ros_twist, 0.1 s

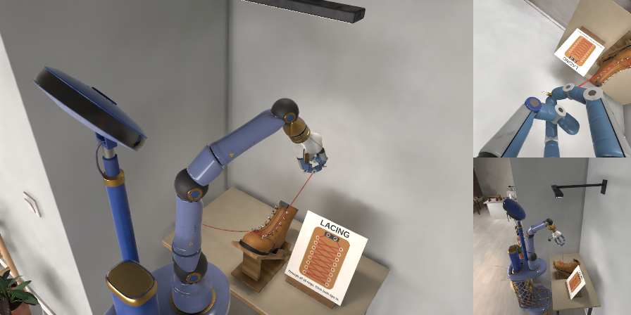R 407 -244 1474, 46 -34 -82, 9 94 -34, 13, tips 0 27 98, 9 3 135, -7 3 134. Base. Camera -517 -618 2174, 65 50 -57, 62 -79 2

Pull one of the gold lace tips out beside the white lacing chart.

twist: {linear: {x: -0.007, y: -0.030, z: 0.242}, angular: {x: -0.46, y: -0.62, z: 0.00}}
gripper: {position: 0.000}
thumb: {thumb_x: 0.000, thumb_y: 0.000, thumb_z: 0.000}
index: {index_x: 0.000, index_y: 0.000, index_z: 0.000}
middle: {middle_x: 0.000, middle_y: 0.000, middle_z: 0.000}
cmd_vel: {linear: {x: 0.000, y: 0.000}, angular: {z: 0.00}}
